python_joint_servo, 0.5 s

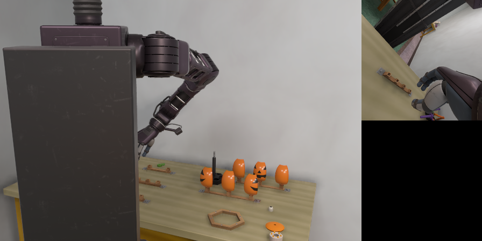R joints 81 29 -126 69 -25 53 33, 469 -81 152, 21 32 -92, -77 63 4, 27, tips 13 20 105, 20 59 106, 6 59 106, -8 34 55, -18 33 50. Torso joints 840. Base. Camera -825 -187 611, 97 -3 -24, -3 -100 0
arm.servo_j([1.406, 0.513, -2.207, 1.213, -0.429, 0.916, 0.580])
arm.gripper.move(0.027)
arm.move_thumb(0.013, 0.020, 0.105)
arm.move_index(0.020, 0.059, 0.106)
arm.move_middle(0.006, 0.059, 0.106)
arm.move_ring(-0.008, 0.034, 0.055)
arm.move_little(-0.018, 0.033, 0.050)
torso.move(0.840)
base.move(0.000, 0.000, 0.000)

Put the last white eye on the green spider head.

arm.servo_j([1.406, 0.508, -2.208, 1.212, -0.429, 0.915, 0.584])
arm.move_index(0.021, 0.060, 0.105)
base.move(-0.027, -0.113, -0.001)
